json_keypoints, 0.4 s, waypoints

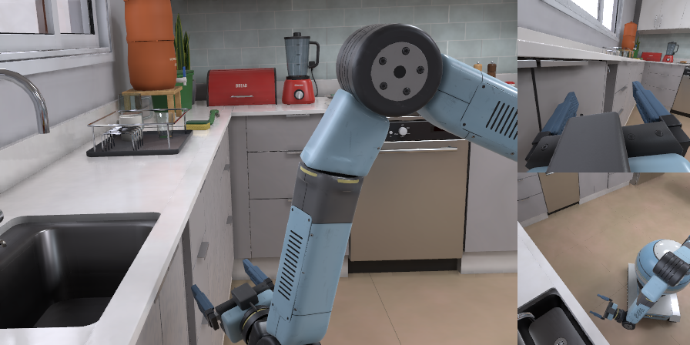R 546 -587 848, -26 -94 20, -91 31 26, 94. Camera 1144 132 1269, -68 -70 -23, -71 70 -3
{"arm": {"points": [576.9, -473.7, 823.6, 597.9, -604.6, 832.5, 493.6, -569.6, 862.6]}}

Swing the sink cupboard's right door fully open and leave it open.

{"arm": {"points": [610.1, -474.2, 809.1, 620.6, -602.6, 841.6, 517.9, -556.0, 858.7]}}
